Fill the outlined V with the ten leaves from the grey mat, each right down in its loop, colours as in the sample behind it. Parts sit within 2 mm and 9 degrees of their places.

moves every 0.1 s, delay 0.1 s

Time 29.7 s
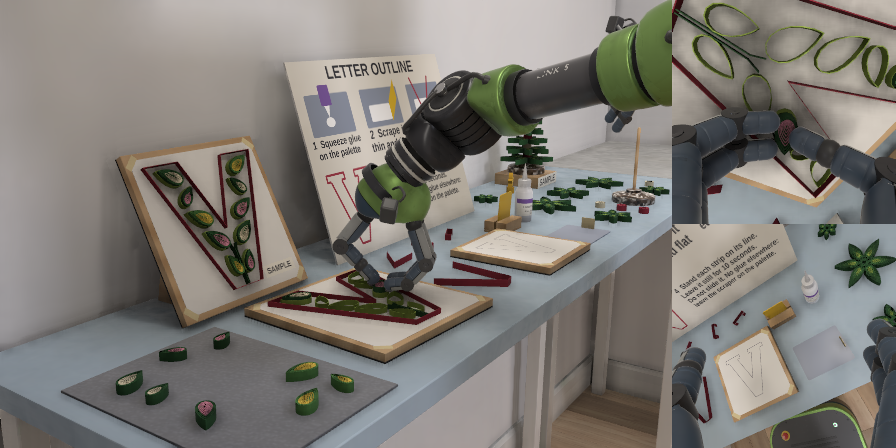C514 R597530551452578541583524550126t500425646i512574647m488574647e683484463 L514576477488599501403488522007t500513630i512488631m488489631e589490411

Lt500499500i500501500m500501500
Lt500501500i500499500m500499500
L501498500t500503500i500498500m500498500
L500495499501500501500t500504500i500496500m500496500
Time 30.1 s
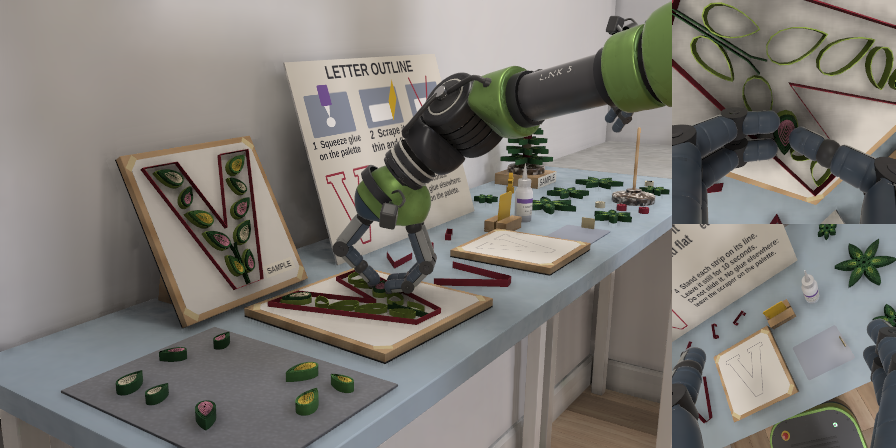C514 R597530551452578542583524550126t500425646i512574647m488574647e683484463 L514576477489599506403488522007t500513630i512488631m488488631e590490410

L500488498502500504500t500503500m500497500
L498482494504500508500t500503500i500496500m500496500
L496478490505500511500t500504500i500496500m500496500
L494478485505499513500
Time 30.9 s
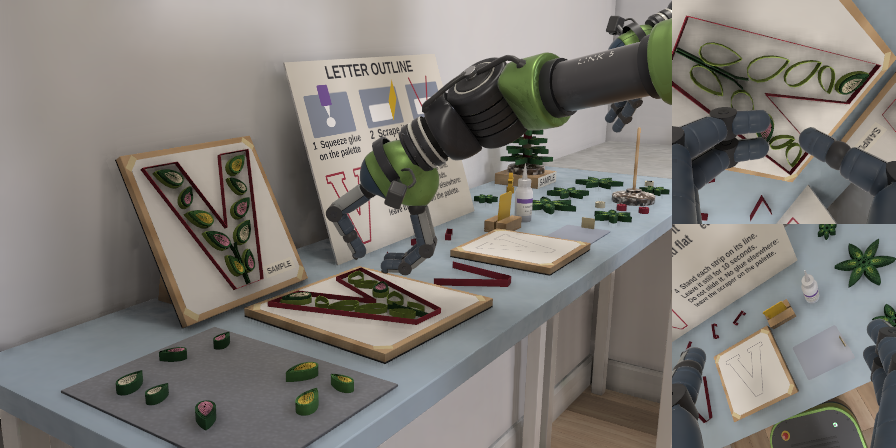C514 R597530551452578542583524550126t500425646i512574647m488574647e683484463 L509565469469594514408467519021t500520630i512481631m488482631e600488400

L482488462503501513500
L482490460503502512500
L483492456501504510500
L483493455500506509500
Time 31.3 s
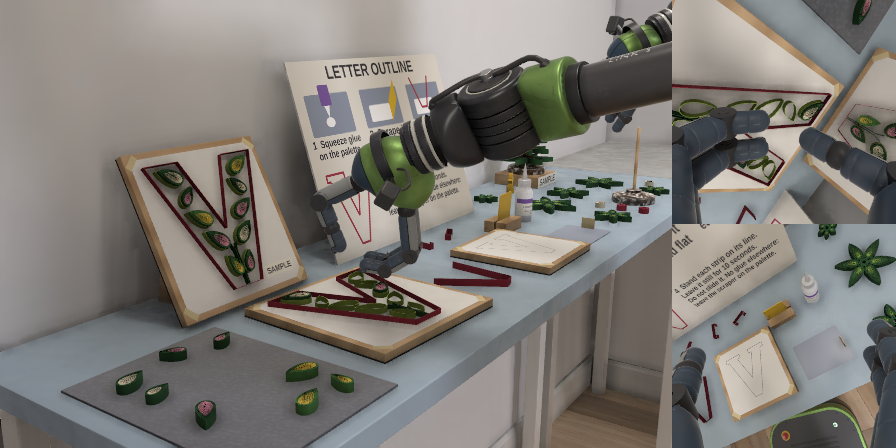C514 R597530551452578542583524550126t500425646i512574647m488574647e683484463 L502561457456588519414453519021t500520630i512481631m488482631e609486400

L486494463498506507500
L491497473498505503500
Re500500500 L495499481497504500500e505499511
L496499483497503499500
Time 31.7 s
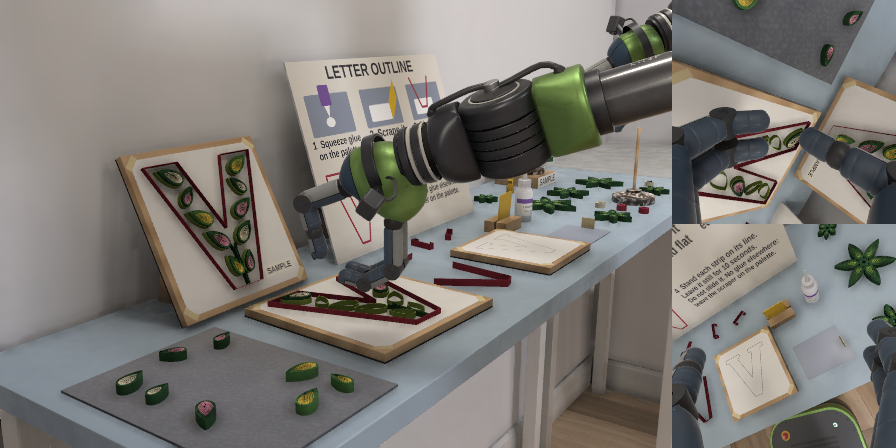C514 R597530551452578541583524550126t500425646i512574647m488574647e683483463 L498560445452585520418448526021t500520630i512481631m488482631e613484406

L497500483497502499500
L497498482497502499500
L496499480497502498500
L493500470496502496500
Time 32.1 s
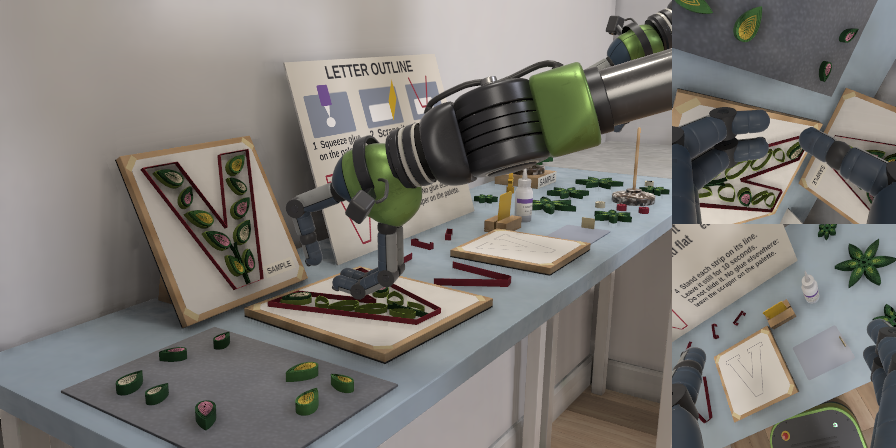C514 R597530551452578542583524550126t500425646i512574647m488574647e683484463 L497560439454587519419450530021t500520630i512481631m488482631e614486409

L492503459495502493500
L492506452495501490500
L494508452494500489500
L496510455494499488500
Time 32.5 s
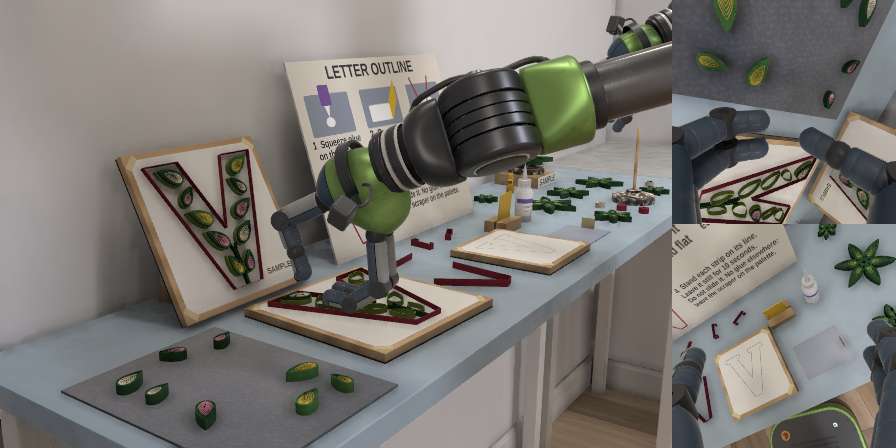C514 R597530551452578542583524550126t500425646i512574647m488574647e683484463 L494561426461591516416458534021t500520630i512481631m488482631e610487416

L498511460494499487500
L498512467494498487500
L499513473494498487500
L499514480495498487500
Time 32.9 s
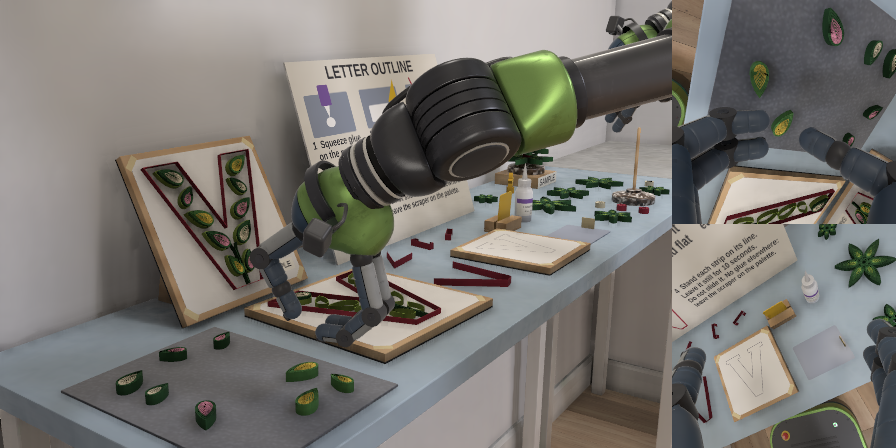C514 R597530551452578542583524550126t500425646i512574647m488574647e683484463 L493565413475596509410474535021t500520630i512481631m488482631e602489417

L499514485495499487500
L499513491496499488500
L500511495497499491500
hold
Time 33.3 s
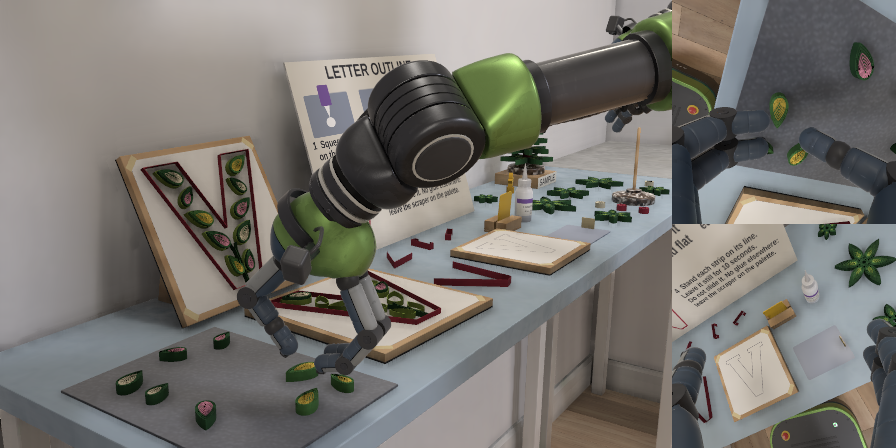C514 R597530551452578542583524550126t500425646i512574647m488574647e683484463 L493570408490599504407489535021t500520630i512481631m488482631e595490416

L500502499499500498500
hold
hold
hold
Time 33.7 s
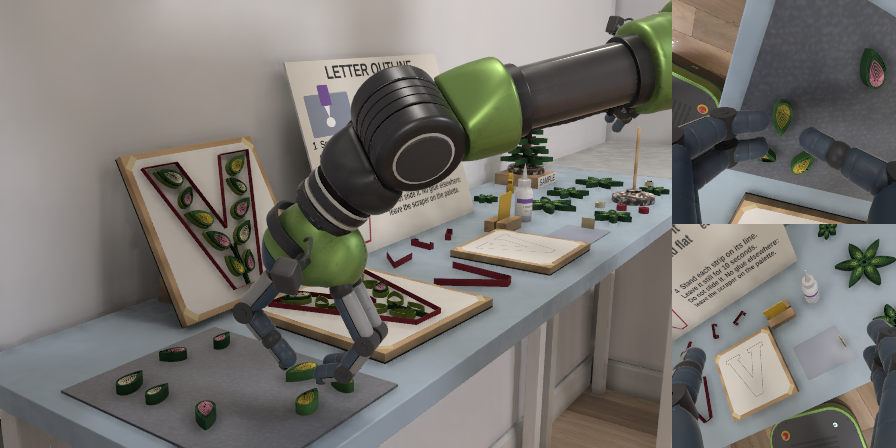C514 R597530551452578542583524550126t500425646i512574647m488574647e683484463 L493571407493600502406492534021t500520630i512481631m488482631e594490415

hold
L501508500500501500500
L501516500500502500500
L501519500
L501515500
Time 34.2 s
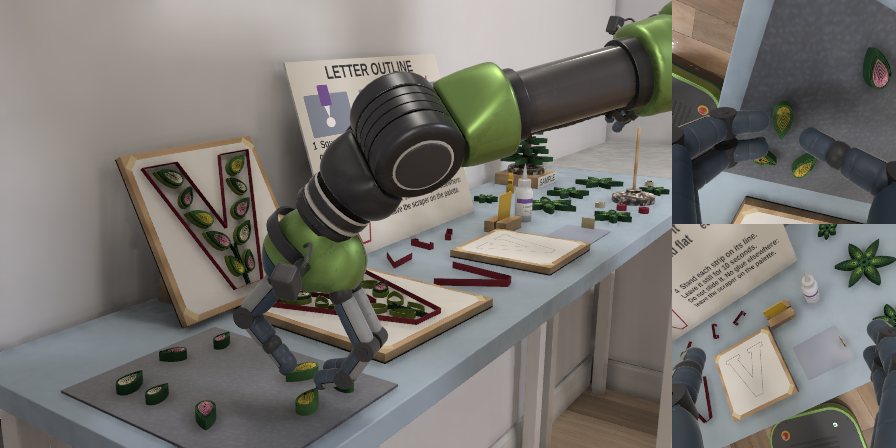C514 R597530551452578542583524550126t500425646i512574647m488574647e683484463 L493575407493600502407492536021t500520630i512481631m488482631e593490415

L500510500
L501506500
hold
hold
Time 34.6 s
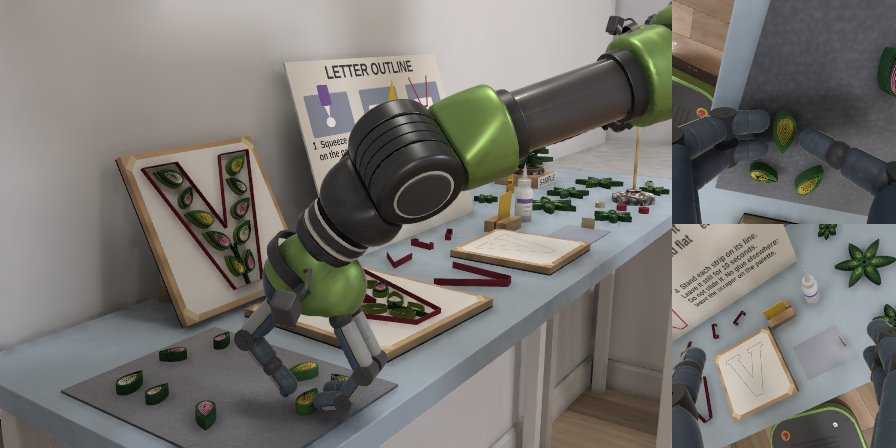C514 R597530551452578542583524550126t500425646i512574647m488574647e683484463 L493578407493600502407492536021t500520630i512481631m488482631e591490415

hold
Lt500495500i500506500m500505500
L500500500
Lt500495500m500505500
Lt500494499i500506499m500506499
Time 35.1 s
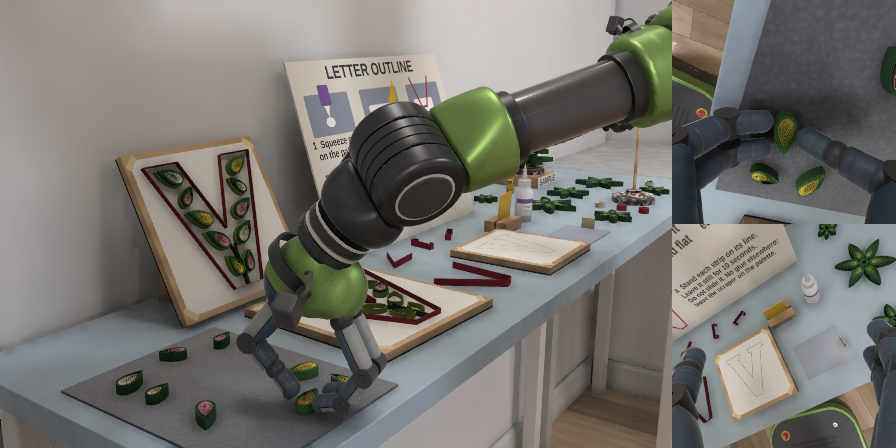C514 R597530551452578542583524550126t500425646i512574647m488574647e683484463 L493579407493600502407492536013t500516630i512486631m488485631e591490415

Lt500495500i500506500m500506500
Lt500499500i500501500m500505500
Lt500499499i500502498m500501499
Lt500498498m500501498
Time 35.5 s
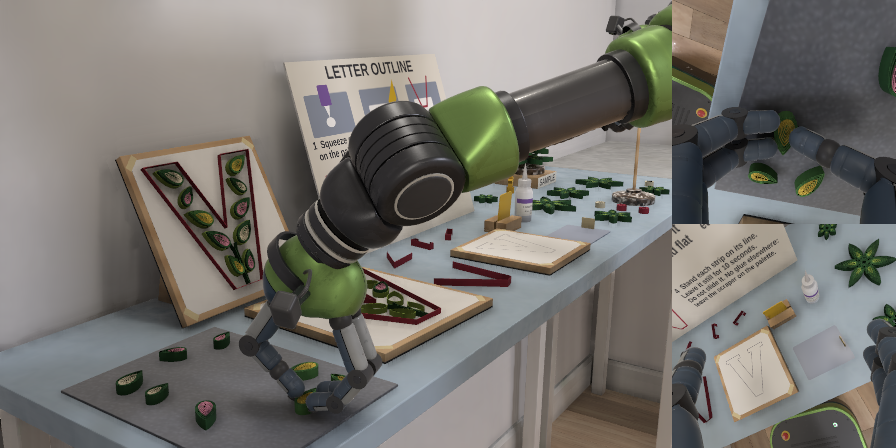C514 R597530551452578542583524550126t500425646i512574647m488574647e683484463 L493578407493600502407492536007t500513630i512489632m488489632e591490415

Lt500496498i500503498m500502498
Li500503499
hold
hold
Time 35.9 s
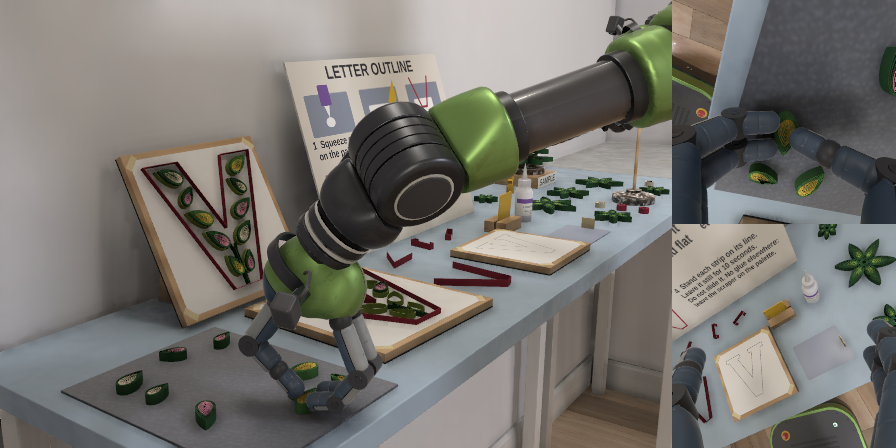C514 R597530551452578542583524550126t500425646i512574647m488574647e683484463 L493579407493600503407492536007t500513629i512488631m488488631e591490415

L501498500
L501494500501500501500
L502487503501500505500
L503479507502501510500
